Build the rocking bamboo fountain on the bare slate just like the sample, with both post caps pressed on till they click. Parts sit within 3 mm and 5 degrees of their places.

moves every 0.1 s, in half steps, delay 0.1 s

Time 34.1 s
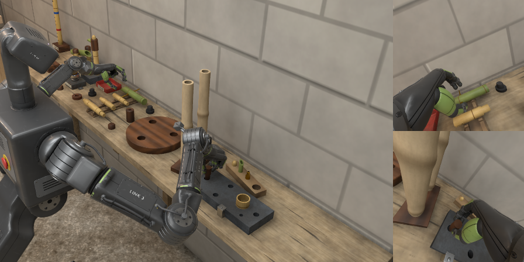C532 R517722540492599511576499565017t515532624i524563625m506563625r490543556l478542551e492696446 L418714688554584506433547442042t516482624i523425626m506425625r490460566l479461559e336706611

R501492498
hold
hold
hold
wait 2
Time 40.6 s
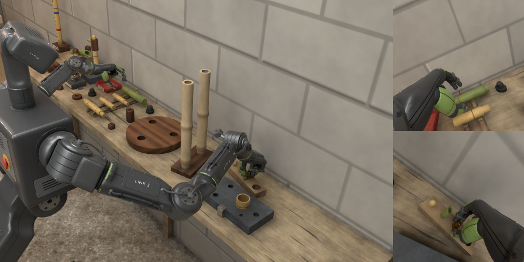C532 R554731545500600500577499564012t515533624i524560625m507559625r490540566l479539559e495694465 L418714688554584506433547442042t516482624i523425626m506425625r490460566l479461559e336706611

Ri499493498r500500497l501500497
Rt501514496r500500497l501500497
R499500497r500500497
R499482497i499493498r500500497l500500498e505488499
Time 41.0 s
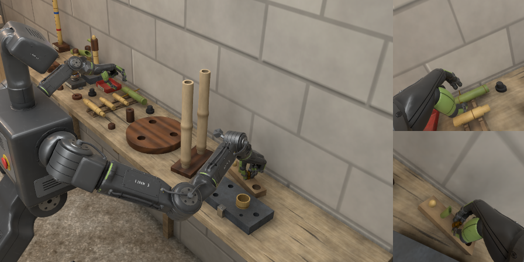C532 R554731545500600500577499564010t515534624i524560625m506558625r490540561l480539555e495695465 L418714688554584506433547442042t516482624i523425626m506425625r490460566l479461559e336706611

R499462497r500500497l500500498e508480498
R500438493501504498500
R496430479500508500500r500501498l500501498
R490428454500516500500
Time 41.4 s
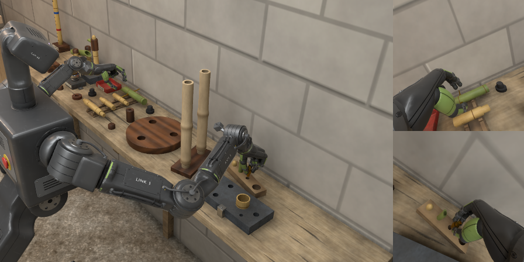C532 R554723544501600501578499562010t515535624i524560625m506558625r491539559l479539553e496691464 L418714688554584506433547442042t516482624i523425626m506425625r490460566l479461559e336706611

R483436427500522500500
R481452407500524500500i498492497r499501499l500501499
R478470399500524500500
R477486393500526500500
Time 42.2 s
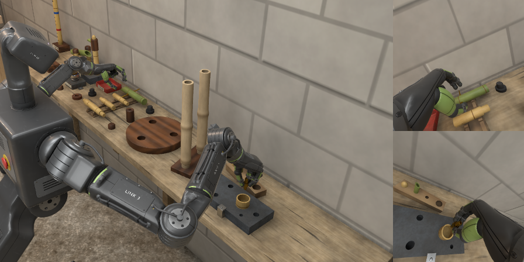C532 R545711507501600501595498532010t515535624i524560625m506558625r490542556l478542551e492685433 L418714688554584506433548442042t516482624i523425626m506425625r490460566l479461559e336706611

R486544434500520500500
R490542462500514500500
R496534484
R498520496
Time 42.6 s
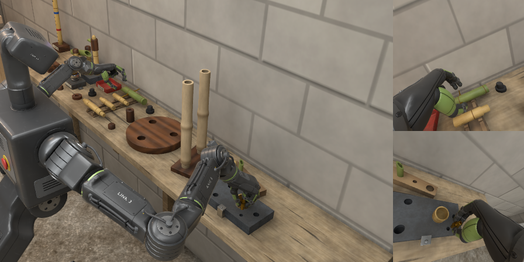C532 R542720495501600501598499520010t515535624i524560625m506558625r490543555l478542551e486680420 L418714688554584506433548442042t516482624i523425626m506425625r490460566l479461559e336706612

R499506497
R499498497500502500500
hold
hold
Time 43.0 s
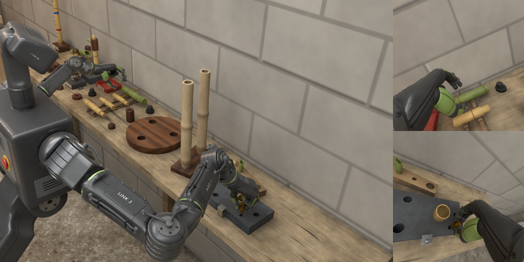C532 R543722495501600500598499519010t515535624i524560625m506558625r490543555l478542551e486681419 L418714688554584506433547442042t516482624i523425626m506425625r490460566l479461559e336706612

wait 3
R498498499
R498502499
R498504499501500498500
R498506499
R498506499502500497500
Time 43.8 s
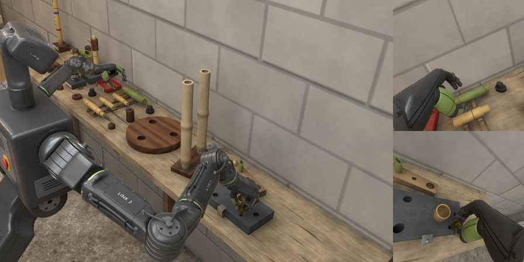C532 R543723495501600501598499519010t515535624i524560625m506558625r490543555l478542551e486681419 L418714688554584506433547442042t516482624i523425626m506425625r490460566l479461559e336706612

R497506501
R498504499501500498500
R498504499
Rt501513496i498491497
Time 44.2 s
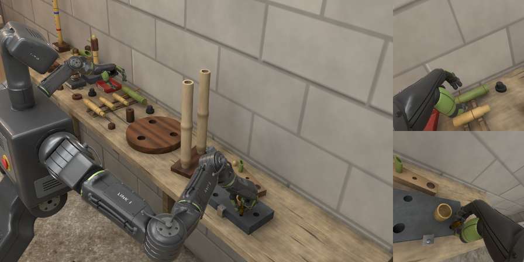C532 R542724495503600501598497519010t515535624i524560625m506558625r490543555l478542551e485681419 L418714688554584506433547442042t516482624i523425626m506425625r490460566l479461559e336706612

R498502499
R498504499
R498506499
R500506500
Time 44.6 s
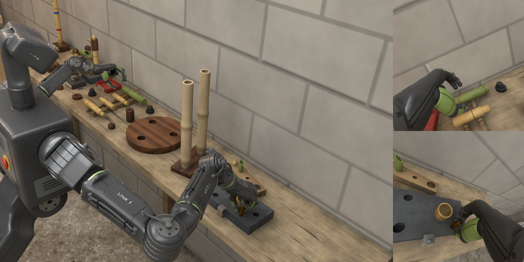C532 R542726495503600502598497519010t514535624i524560625m506558625r490543555l478542551e485681419 L418714688554584506433547442042t516482624i523425626m506425625r490460566l479461559e336706612

R501508498
R499508497
R498508499
R498508499
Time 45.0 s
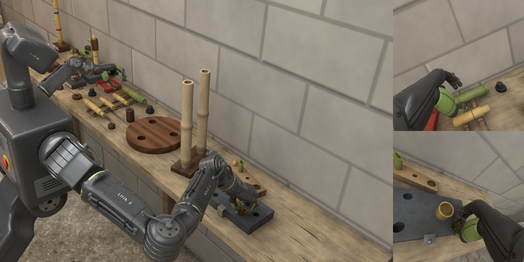C532 R543728495503600502598497519010t514535624i524560625m506558625r490543555l478542551e485682419 L418714688554584506433547442042t516482624i523425626m506425625r490460566l479461559e336706612

R498508499
R498506499
hold
R498502499
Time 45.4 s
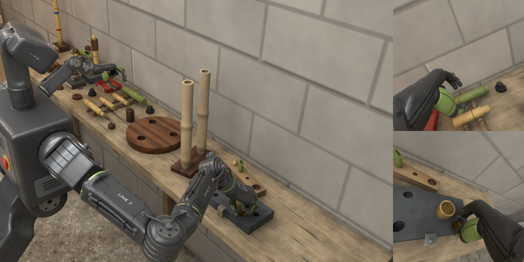C532 R543729495503600502598497519010t514535624i524560625m506558625r490543555l478542551e485682419 L418714688554584506433547442042t516482624i523425626m506425625r490460566l479461559e336706612

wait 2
Rt501506498i499495498m500497499 L488512497
R498500499t501500500i500499500m500499500 L475528495
Rt500498500i500502500m500502500 L468542495
R498496499t500496500i500504500m500504500 L471548494
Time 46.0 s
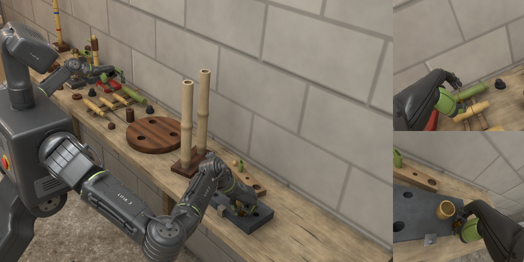C532 R543729495503600502598497519011t514534624i524560625m506559625r490543555l478542551e485682419 L415717688554584506433547442042t516482624i523425626m506425625r490460566l479461559e335707610

R498480499t500489500i500511500m500511500r500499502l500499501 L488542497
R498462499t500483500i500516500m500516500r500498506l501498505 L504530500
R498448499t501488500i500510500m500512500r500499504l500499504 L509516501
R497440498502498501500r500497504l501498504
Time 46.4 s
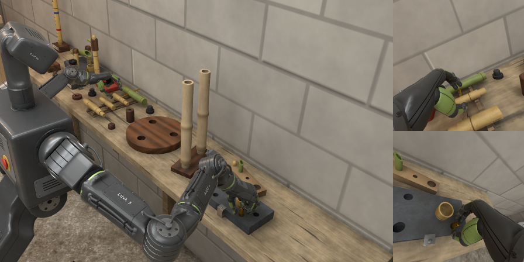C532 R542726495503600502598497519032t514524624i524571625m506569625r490542558l478541552e485681419 L413726687554584506433548442042t516482624i523425626m506425625r490460566l479461559e334710608

R483430501505494503500t500499500r500499505l500499504
R463428508509488505500l501499504
R442428512510484506500r500501503l500500503
R427430517512482507500r500500502
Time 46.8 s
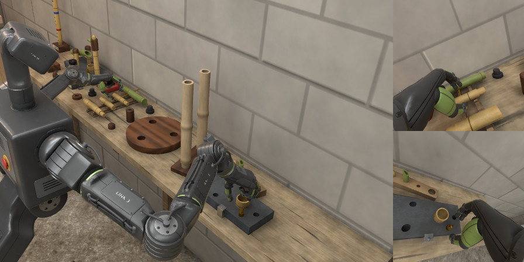C532 R539712496501600505597498523043t515518624i524576625m506575625r490540564l479539558e485677417 L413727688554584506433547442042t516482624i523425626m506425625r490460566l479461559e334711607

R421434520514482508500
R416436520514484508500
R416438520512484507500
R415438522512484507500
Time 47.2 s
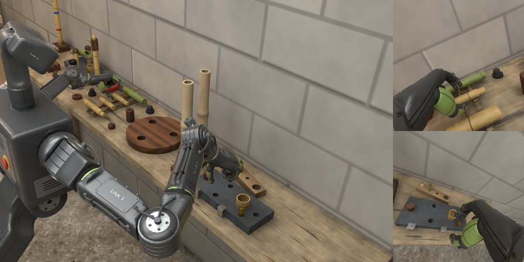C532 R522698501495599514594500535043t515518624i524576625m506575625r490540566l478539559e483670412 L413727688554584506433547442042t516482624i523425626m506425625r490460566l479461559e335711608

R418438521511484509500
R418438521511484509500
R417438523511484509500
R417438523512484507500e523506532
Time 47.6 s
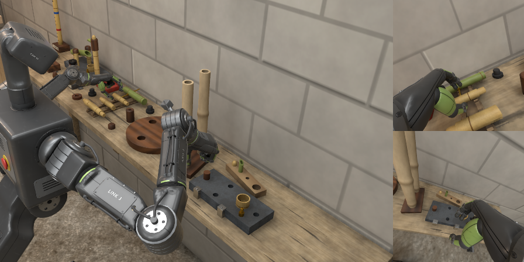C532 R504685506488597521589501546043t515518624i524576625m506575625r490540566l478539559e484668413 L413727688554584506433548442042t516482624i523425626m506425625r490460566l479461559e335711608

R417438523512484507500
R419440519511484509500
R426444519511482509500
R437450516512482507500
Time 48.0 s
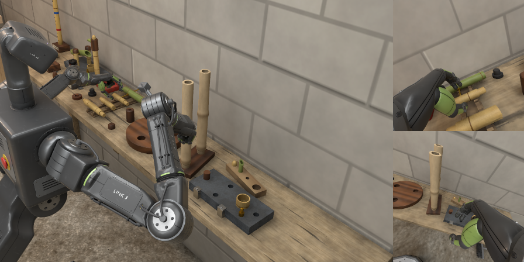C532 R486672511481594527583501556043t515518624i524576625m506575625r490540566l478539559e490670422 L413727688554584506433548442042t516482624i523425626m506425625r490460566l479461559e335710607

R456464511510486506500
R474478505508490507500
R487488502
hold
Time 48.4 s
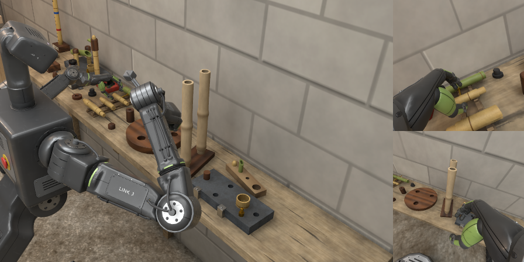C532 R475664514473591532576500565043t515518624i524576625m506575625r490540566l478539559e494669428 L413727688554584506433547442042t516482624i523425626m506425625r490460566l479461559e335710607

hold
hold
R499498497
L501498498t499495500i500505500m500505500
L508508495
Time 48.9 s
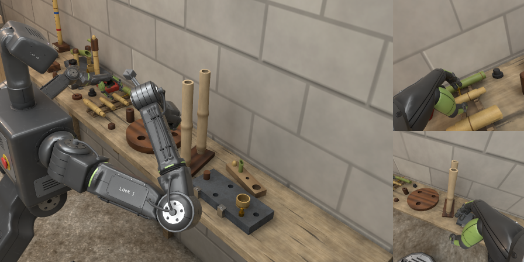C532 R475664514472591532576500565043t515518624i524576625m506575625r490540566l478539559e494669429 L413727688554584506433547442042t515482625i523425626m506425625r490460566l479461559e335710607

L514520492500502500500t500495500i500506500m500505500
L517528494t500495500i500506500m500505500
L518526497t500496500i500506500m500505500
L513518498t500495500i500506500m500505500
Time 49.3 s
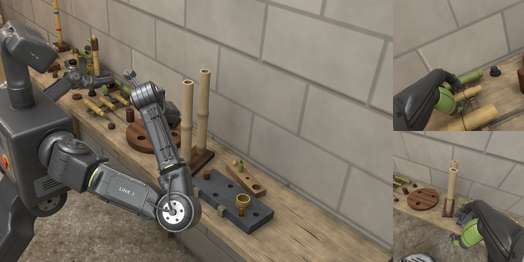C532 R475664514472591532576500565043t515518624i524576625m506575625r490540566l478539559e494669429 L417732687554584506433547443026t515474625i523434626m506433625r490460566l479461559e338712607

L507510500t500495500i500506500m500505500
Lt500495500i500501500m500505500
L499500497t500499500i500502500m500501500
Lt501492497i499505498m500503498l500500499
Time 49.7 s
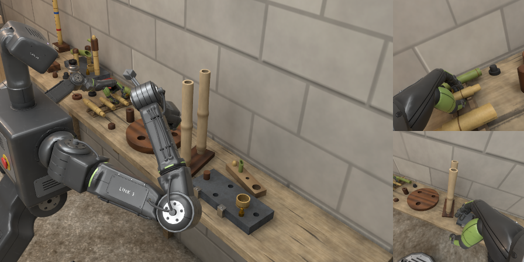C532 R475663514472591532576500565043t515518624i524576625m506575625r490540566l478539559e494669429 L418734687554584506433548443021t515472625i524436626m506436626r490460566l479461559e339713607

Lt501486495i499509497m500506497r500500497l500500497
Lt502481494i499512496m500509496l501500497
Li499511497r500500497
Lm499508497r500500497l501499498
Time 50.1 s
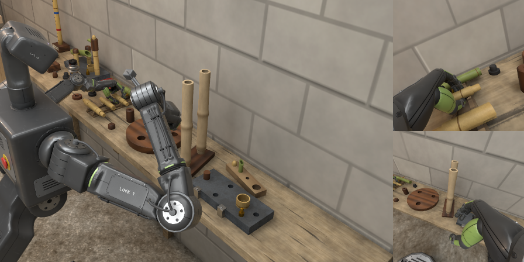C532 R475664514472591532576500565043t515518624i524576625m506575625r490540566l478539559e494669429 L418734687554584506433547443019t515470624i524437625m507437625r490460563l479461557e339713606

Ll500500498
Lr500500497l500500498
Lr500500497l500500498
hold
